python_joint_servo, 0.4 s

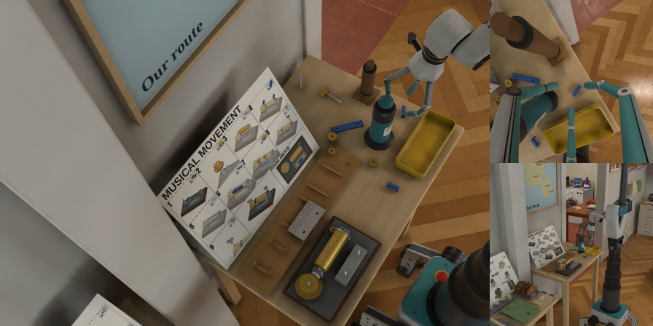R joints 87 70 -122 136 53 -59 -135, 422 -249 862, 18 11 -98, -84 -51 -21, 61, tips 0 -37 200, 32 18 200, -32 19 200. Torso joints 427. Base. Camera 124 563 2134, 37 -29 -88, -77 -63 -12
arm.servo_j([1.522, 1.224, -2.135, 2.373, 0.920, -1.023, -2.357])
arm.gripper.move(0.061)
arm.move_thumb(0.000, -0.037, 0.200)
arm.move_index(0.032, 0.018, 0.200)
arm.move_middle(-0.032, 0.019, 0.200)
torso.move(0.427)
base.move(0.000, 0.000, 0.000)

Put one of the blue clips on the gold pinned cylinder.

arm.servo_j([1.480, 1.196, -2.141, 2.335, 0.879, -0.993, -2.327])
arm.gripper.move(0.052)
arm.move_thumb(0.000, -0.034, 0.200)
arm.move_index(0.028, 0.017, 0.200)
arm.move_middle(-0.029, 0.017, 0.200)
